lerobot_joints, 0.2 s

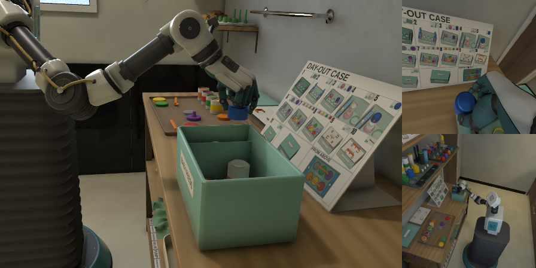R joints 44 38 88 31 -86 39, 604 -472 963, 20 28 -94, 81 -59 0, 29, tips 15 16 124, 14 74 125, 6 45 62, -10 43 56, -22 42 51. Torso joints 274. Base. Camera 307 -1244 1186, 24 91 -34, 97 -24 4
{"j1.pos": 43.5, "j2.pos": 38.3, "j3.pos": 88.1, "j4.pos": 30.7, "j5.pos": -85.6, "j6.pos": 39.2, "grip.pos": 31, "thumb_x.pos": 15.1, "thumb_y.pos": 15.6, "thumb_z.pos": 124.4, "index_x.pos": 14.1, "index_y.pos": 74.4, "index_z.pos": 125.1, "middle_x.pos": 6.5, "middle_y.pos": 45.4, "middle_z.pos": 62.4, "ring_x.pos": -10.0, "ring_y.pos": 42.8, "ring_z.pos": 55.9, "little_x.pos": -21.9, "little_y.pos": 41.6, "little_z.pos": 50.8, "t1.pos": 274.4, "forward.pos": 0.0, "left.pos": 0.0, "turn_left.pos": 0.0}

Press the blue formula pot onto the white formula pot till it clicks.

{"j1.pos": 43.3, "j2.pos": 42.8, "j3.pos": 84.4, "j4.pos": 31.6, "j5.pos": -83.2, "j6.pos": 41.3, "grip.pos": 15, "thumb_x.pos": 16.0, "thumb_y.pos": 34.0, "thumb_z.pos": 121.3, "index_x.pos": 16.5, "index_y.pos": 56.8, "index_z.pos": 121.6, "middle_x.pos": 6.5, "middle_y.pos": 45.4, "middle_z.pos": 62.3, "ring_x.pos": -10.5, "ring_y.pos": 42.3, "ring_z.pos": 56.4, "little_x.pos": -21.4, "little_y.pos": 41.7, "little_z.pos": 50.7, "t1.pos": 274.5, "forward.pos": 0.0, "left.pos": -0.1, "turn_left.pos": 0.0}
